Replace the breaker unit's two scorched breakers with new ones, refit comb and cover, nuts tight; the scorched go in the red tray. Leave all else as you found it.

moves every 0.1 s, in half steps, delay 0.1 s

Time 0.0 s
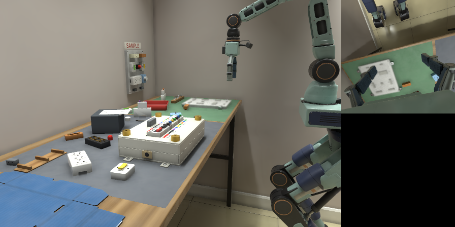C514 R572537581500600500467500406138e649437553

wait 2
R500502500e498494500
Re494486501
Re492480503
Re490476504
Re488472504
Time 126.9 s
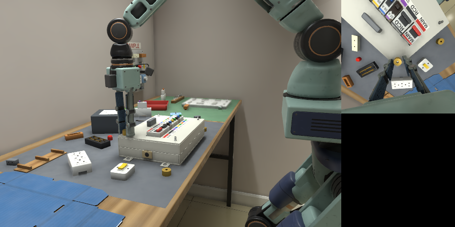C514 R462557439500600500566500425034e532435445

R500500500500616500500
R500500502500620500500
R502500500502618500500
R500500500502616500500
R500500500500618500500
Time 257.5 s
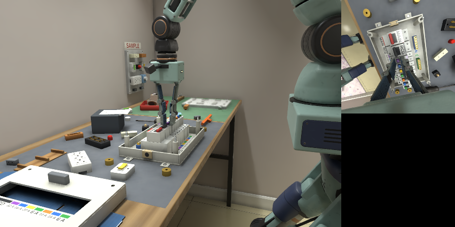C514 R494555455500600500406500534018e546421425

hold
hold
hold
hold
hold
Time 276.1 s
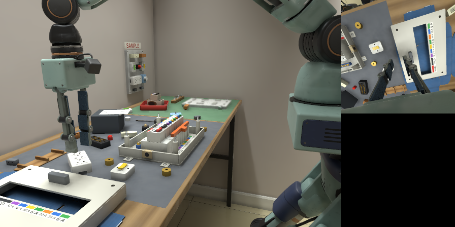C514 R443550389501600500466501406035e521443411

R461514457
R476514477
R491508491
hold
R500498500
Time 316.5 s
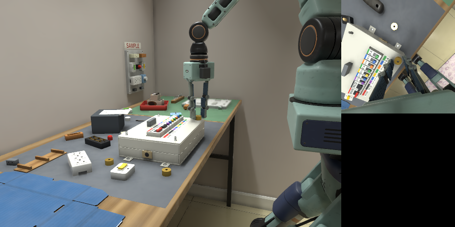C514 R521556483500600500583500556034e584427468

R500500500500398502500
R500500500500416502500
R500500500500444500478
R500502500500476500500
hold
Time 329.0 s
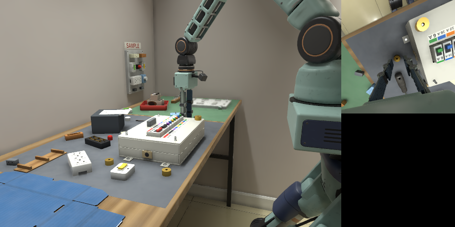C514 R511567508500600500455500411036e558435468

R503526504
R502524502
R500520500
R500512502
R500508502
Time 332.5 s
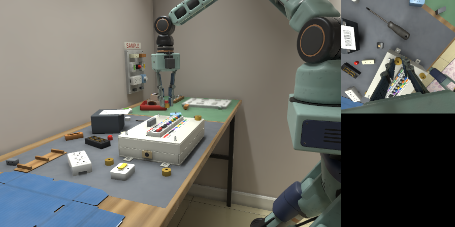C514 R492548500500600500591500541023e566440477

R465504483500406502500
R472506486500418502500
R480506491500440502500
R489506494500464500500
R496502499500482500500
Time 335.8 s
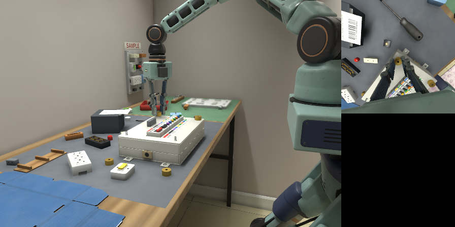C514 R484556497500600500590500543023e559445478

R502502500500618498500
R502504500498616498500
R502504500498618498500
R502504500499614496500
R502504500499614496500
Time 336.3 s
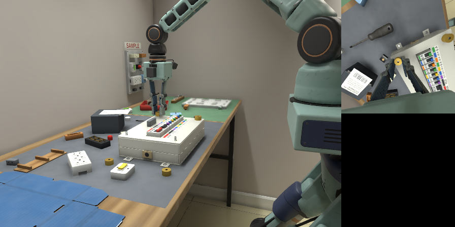C514 R484556497499600500579501439023e554440471

R502504500499616496500
R502504500500618498500e478492477
R502504500500618498500
R504504499498618498500
R504504499498614498500
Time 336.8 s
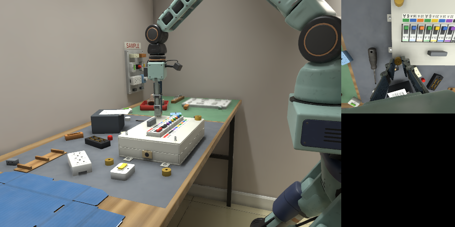C514 R483556496499600501493500400023e548437463

R504504499498618498500
R504504497500618498500
R504504497500616498500
R504504497498618498500
R504504497498618498500
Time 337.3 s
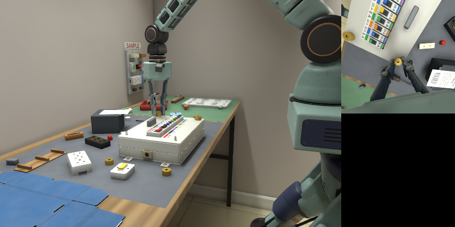C514 R483556496499600500405499470023e542435454

R504504497500614498500e480504477
R504504497500616498500
R504504497500616498500
R504504497500618498500
R504504497500614498500
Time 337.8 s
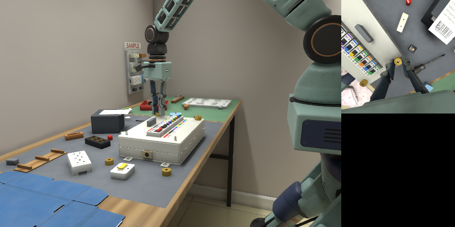C514 R483556496499600500431500572023e536436447

R504504497500614498500
R504504497500614498500
R504504497500614498500
R504504497500596498500
R504504499500572498500
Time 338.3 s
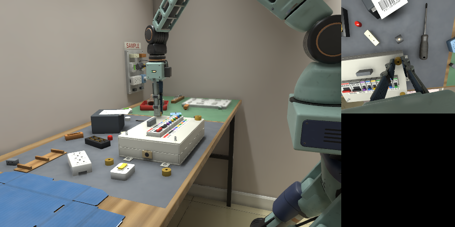C514 R483556496499600500520500598023e530438439

R504504499500538500500
R504504499500512500500
hold
hold
R504504499500498498511
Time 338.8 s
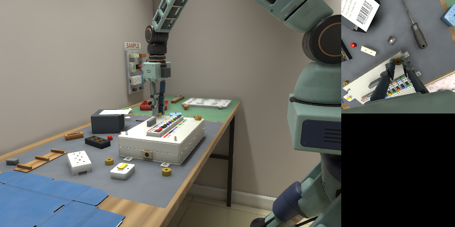C514 R483556496499600500561500579023e528439436

hold
hold
hold
R498500498498482500500
R498500498498452500500e513492518
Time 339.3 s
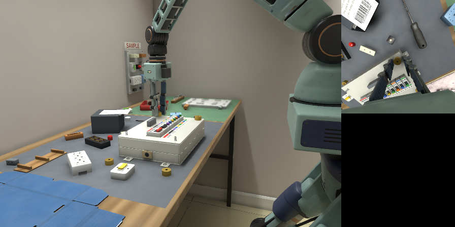C514 R484557496500600500560500580034e527440436

R500500500500422500500
R500500500500400500500
R500500500500388500500
R500500500500384500500
R500500500500384500500
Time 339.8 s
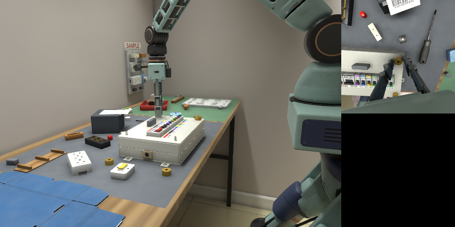C514 R484557495500600500501500600034e532437442

R498500500498384500500
R500500500498384500500
R500500500500386500500
R500500500500386500500
R500500500500386500500e526502534
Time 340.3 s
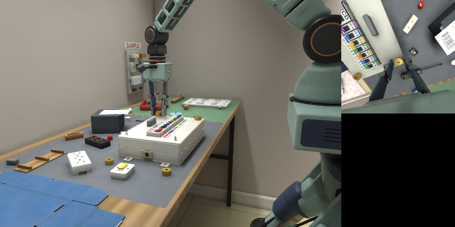C514 R484557496500600500407500536034e538436449

R500500500498384500500
R500500500498384500500
R500500500500382500500
R500500500500386500500
R500500500500384500500
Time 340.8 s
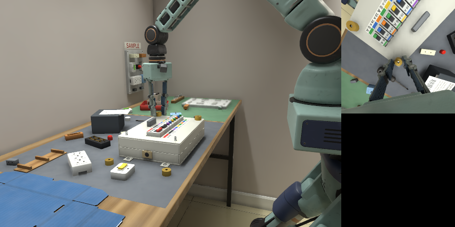C514 R484557496500600500425500434034e544436458

R500502500498386500500
R500502500498384500500
R500500500500382502500
R500498500500384502500
R500500500500382500500
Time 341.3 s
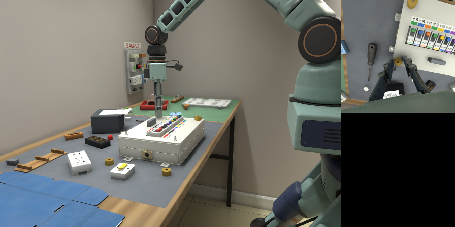C514 R484557496500600500524500403034e550438465

R500502500500384500500e524518535
R500500500498384500500
R500500500498386500500
R500500500500386502500
R500500500500382502500
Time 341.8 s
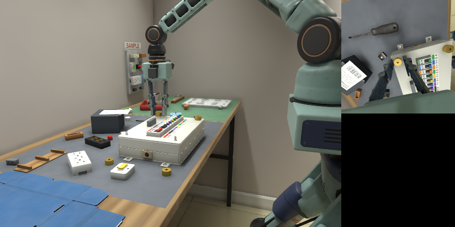C514 R484557497501600500594499466034e556443474

R500500500500384502500
R500500500500382502500
R500500500500384500500
R500500500500396500500
R500500500500416500500
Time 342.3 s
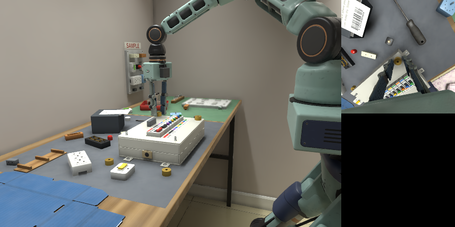C514 R484556497500600500565500576034e561448481

R500500500500444502478
R500500500500476500500
hold
R498500498498500500500
Re505506507
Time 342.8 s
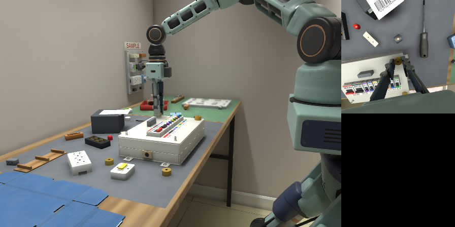C514 R484556497501600500527499596024e562451484

hold
R500500500
hold
R500500500500518500500
R500500500500548500500
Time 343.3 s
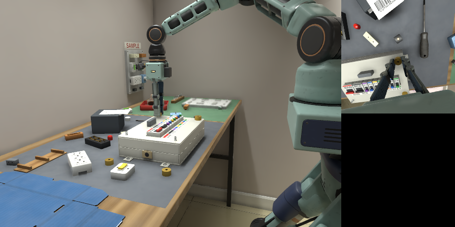C514 R484556497500600500527500596023e563451484

R500500500500578500500
R500500500500600498500
R500502500500612498500
R500502500500618498500e482480474
R500502500502616498500
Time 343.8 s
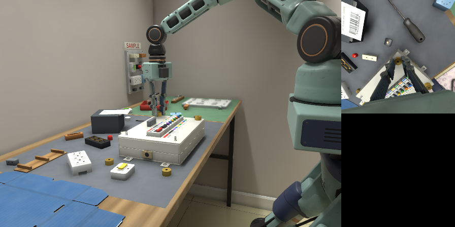C514 R484556497500600500579500561023e559446479

R500502500500618498500
R500502502500618498500
R502502502499614496500
R502502500499616496500
R502502500499616496500e478490475
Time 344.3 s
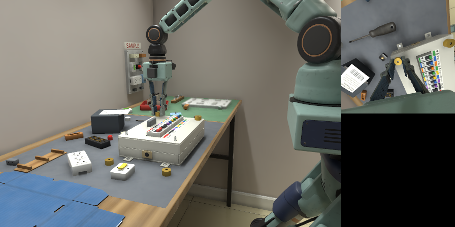C514 R483557496499600500585501448023e554441471

R502502500499618496500
R502502500500616498500
R504502499500614498500
R504502499500618498500
R504502499498618498500
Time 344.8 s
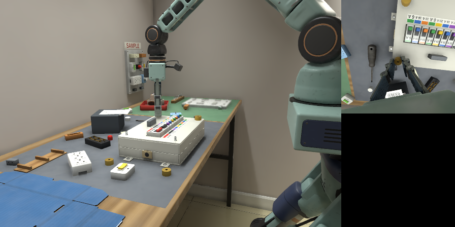C514 R483557496499600501493500400023e548437463

R504502499498616498500
R504502497498614498500
R504502497500618498500e480500477
R502504498500618498500
R502504498500618498500
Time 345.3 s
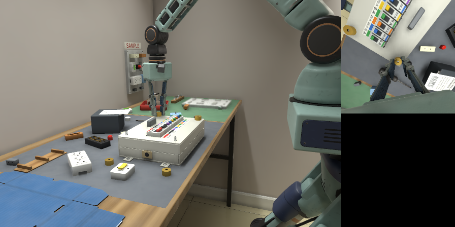C514 R483557496500600500408500461023e542436456

R502504498500616498500
R502504498500618500500
R502504498500614500500
R502504498500616498500
R500504498500614498500
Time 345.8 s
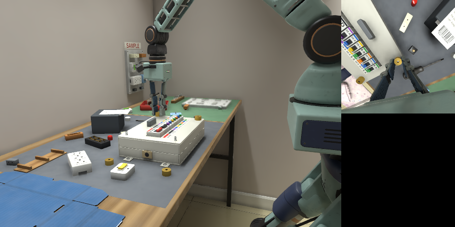C514 R483557496500600500424500565023e536436448

R500504498500618500500
R500504498500618500500e478508475
R500502498500616500500
R500502500500602500500
R500502500500584500500
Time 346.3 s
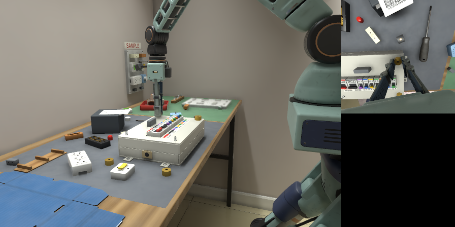C514 R483557496500600500522500597023e530438440

R500502500500554500500
R500502500500522500500
R500502500500506500500
hold
hold
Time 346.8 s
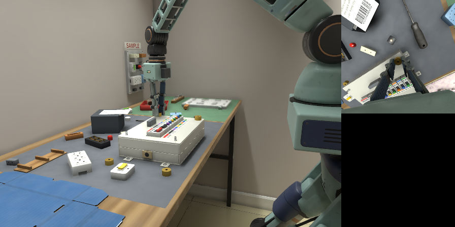C514 R483557495500600500561500579023e528440436

R500502500500498500510
hold
hold
hold
R500500500500484500500
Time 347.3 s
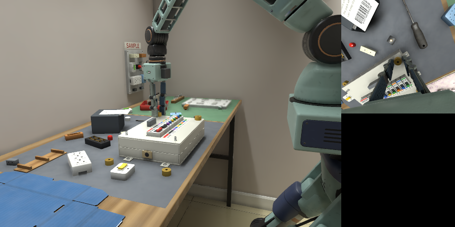C514 R483557496500600500561500579033e528440437

R500500500500454500500
R500500502500422500500
R500500502500398500500
R500500500500388498500
R500500498498384498500
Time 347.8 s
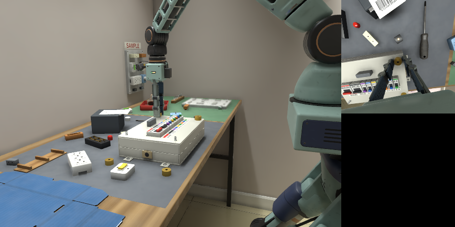C514 R483557496500600500513500599033e530438440

R498500500498384500500
R500500502498382500500
R500500500500384500500e528494534
R500500500500384500500
R500500500498384500500
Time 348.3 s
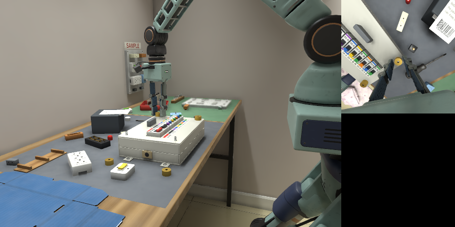C514 R483557496501600500418500557033e537437449

R500500500498384500500
R500500500498384500500
R500500500498384500500
R500500500500384502500
R500500500500386502500
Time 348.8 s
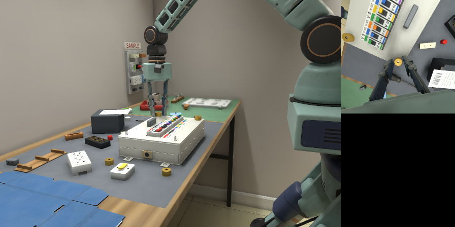C514 R483557496501600500407500462033e543437457

R502500498500382500500
R500502500498384500500
R500502500498384500500
R500500500500384500500
R500498498500384502500
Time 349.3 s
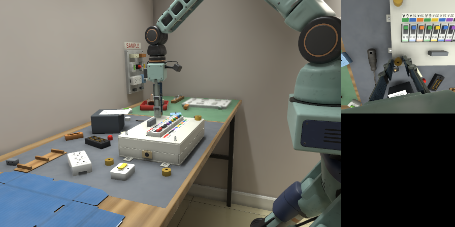C514 R484557496500600500491500400033e548438464

R500500500500384502500
R500500502500386500500e524518535
R500500500500384500500
R500500500500382500500
R500500500500384502500
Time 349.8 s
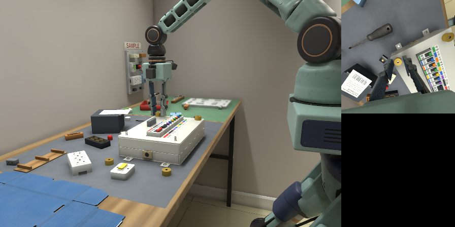C514 R484557497500600500585500447033e555442473

R500500500498386502500
R500500500498384500500
R500500500500384500500
R500500500500386502500
R500500500500398502500
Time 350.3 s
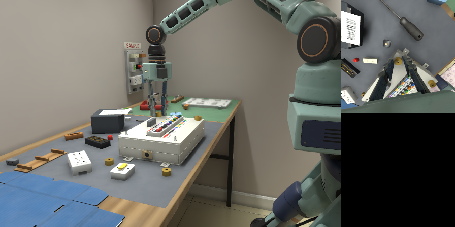C514 R484557497500600500586500552033e560447480

R500500500500416500500
R500500500500444500479e511518517
R500500500500476500500
hold
hold
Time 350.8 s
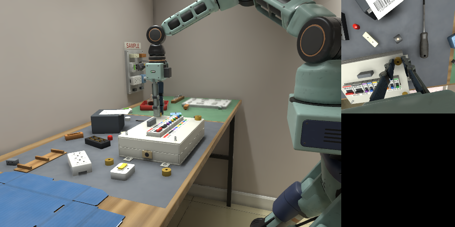C514 R484557497500600500527500596025e563452485

R500500500
hold
R500500500500518500500
R500500500500548500500
R500500500500578500500
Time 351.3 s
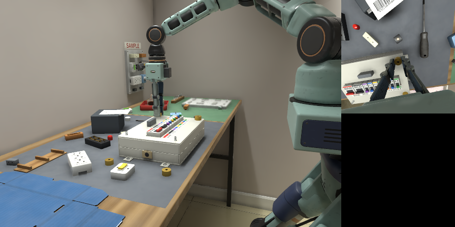C514 R484557497500600500532500595024e563451484

R500500500500602500500
R500500500500614500500
R500502500500616498500
R500502500500616498500
R500502500500616498500e482482474
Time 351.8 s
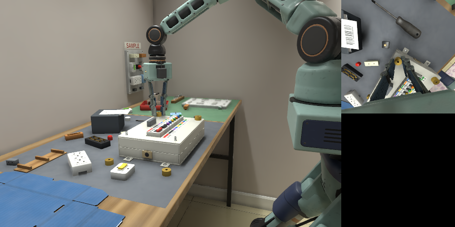C514 R484557497500600500591500542024e558445478

R500502500500614498500
R502502500500618498500
R502502500499616496500
R502502500499616496500
R502502500499614496500
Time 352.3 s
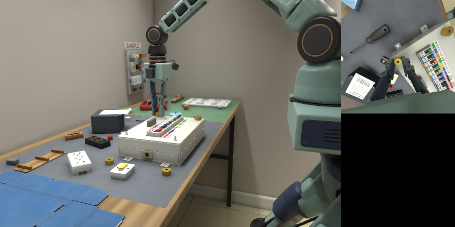C514 R483557497499600500571501430024e553440470

R502502500500618498500e478492475
R502502500500616498500
R502502500498614498500
R502502498498614498500
R502502498498616498500
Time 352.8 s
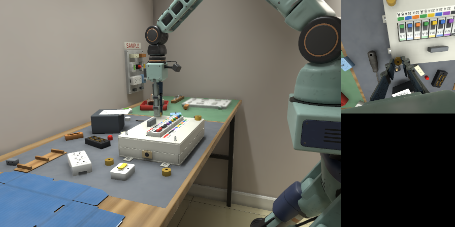C514 R483557496499600501481500402023e547437462

R502502498498616498500
R502502498500618498500
R502502498500614498500
R502502498500616498500e480500477
R502502498500616498500
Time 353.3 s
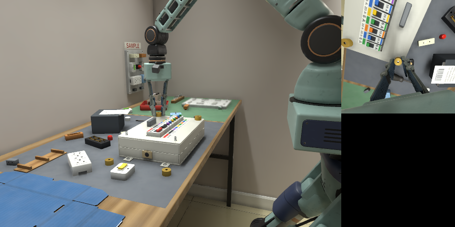C514 R483557496500600500402500482023e541436454

R502500498500618498500
R502500498500616498500
R502500498500614500500
R502500498500614498500
R500500498500614498500
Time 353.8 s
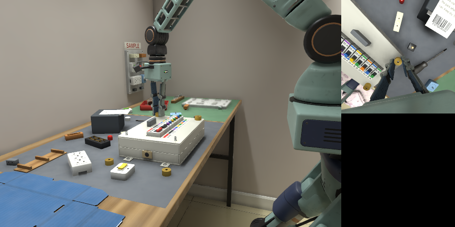C514 R483557496499600500440500580023e535436446

R500500498500616500500
R500500498500616500500
R500500498500604500500e482510478
R500500500500584500500
R500500500500554500500
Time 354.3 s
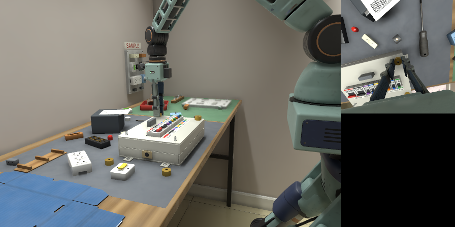C514 R483557496500600500540500592023e529439438

R500500500500524500500
hold
hold
R500500500500500500510
hold
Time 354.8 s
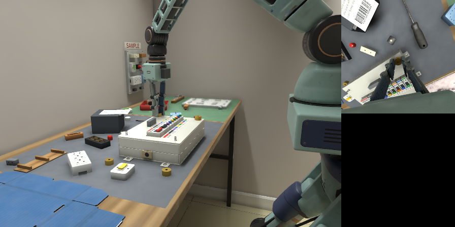C514 R483557496500600500561500579023e528440437

hold
hold
R500500500500482500500
R500500500500452500500
R502500502500424500500
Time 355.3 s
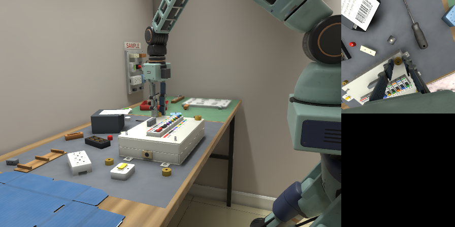C514 R483557495500600500557500582034e528439437

R500500500500400498500
R500500500500388498500
R500500500498382500500
R500500500498384500500
R500500500500384500500
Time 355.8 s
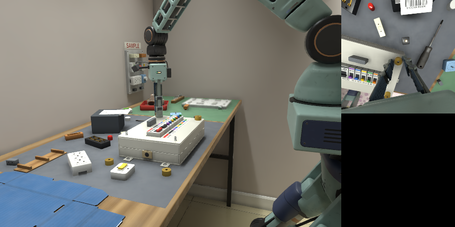C514 R483557496500600500470500595034e533437444

R500500500500382500500
R500500500498384500500
R500500500498382500500
R500500500498382500500e528498536
R500500500500386500500
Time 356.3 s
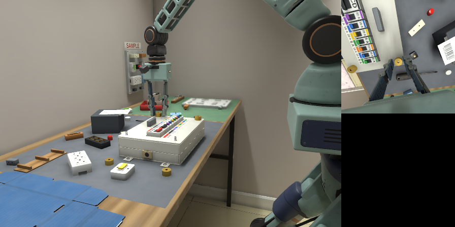C514 R483557496500600500401500515034e539436451

R500500500500384500500
R500500498498384500500
R500500500498382500500
R500500502500384500500
R500500500500384502500
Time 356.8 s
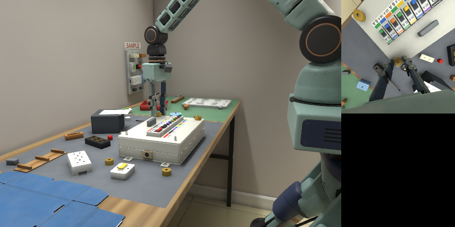C514 R484557496500600500441500419034e545437460

R500500500498384502500
R500500500498384500500
R500500500500386500500
R500500500500382500500e525514533
R500500500500384502500
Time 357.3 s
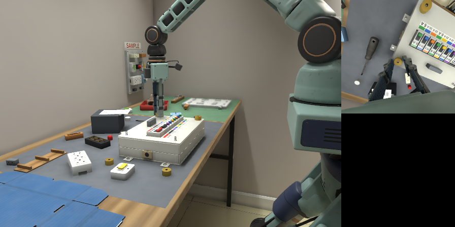C514 R484557496500600500544500410034e551439467

R500500500500382502500
R500500498500384500500
R500500500500384500500
R500502502498386500500
R500500500498384502500
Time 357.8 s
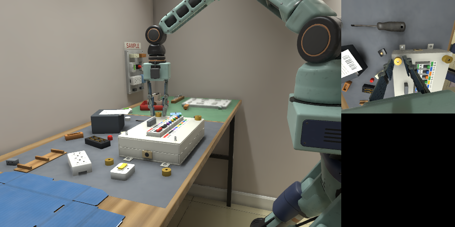C514 R484557497500600500600500499034e556444476

R500500500500384502500e523526531
R500500500500386502500
R500500500500396502500
R500500500500414500500
R500500500500446500478
